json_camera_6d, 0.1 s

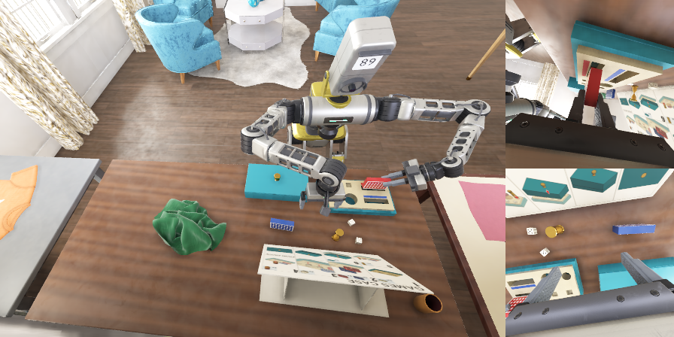R 235 130 797, 6 57 82, -100 2 6, 110. L 531 51 898, -82 27 51, -8 82 -56, 19. Base. Camera 1674, -6 -57 -82
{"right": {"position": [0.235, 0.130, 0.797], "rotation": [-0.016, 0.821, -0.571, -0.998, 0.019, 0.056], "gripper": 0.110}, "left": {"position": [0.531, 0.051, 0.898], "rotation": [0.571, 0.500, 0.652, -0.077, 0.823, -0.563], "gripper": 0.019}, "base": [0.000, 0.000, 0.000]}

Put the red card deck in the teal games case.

{"right": {"position": [0.235, 0.130, 0.797], "rotation": [-0.016, 0.821, -0.571, -0.998, 0.019, 0.056], "gripper": 0.110}, "left": {"position": [0.531, 0.053, 0.900], "rotation": [0.572, 0.502, 0.649, -0.077, 0.820, -0.566], "gripper": 0.014}, "base": [0.000, 0.000, 0.000]}
